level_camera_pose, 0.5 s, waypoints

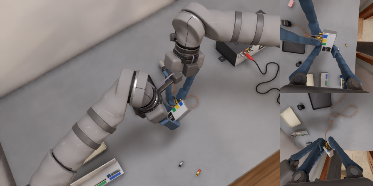R -5 792 450, -23 92 -32, 88 33 35, 17. L -24 812 397, 30 94 13, 37 1 -93, 37. Camera 967, -12 85 51, 99 14 0
R499698362477592468588533535017 L494703349530594513537501407037

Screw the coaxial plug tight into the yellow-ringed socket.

R499698363441566454563574524018 L497706350567569527537501407020
